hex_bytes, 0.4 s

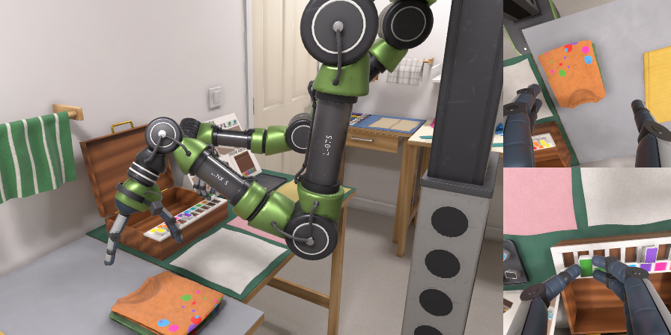R -154 526 1203, 1 100 1, -55 1 -83, 14, tips 0 -17 144, 12 15 146, -12 15 146. L -233 431 715, 0 100 0, -80 0 -60, 126, tips 0 75 145, 12 -74 147, -12 -74 147. Base. Camera 640, -1 34 94, 100 2 0

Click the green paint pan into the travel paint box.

7FD8448C47F98027FFFFF800800800800800800800800800801801800800800800000800800800800800800800800800800800800
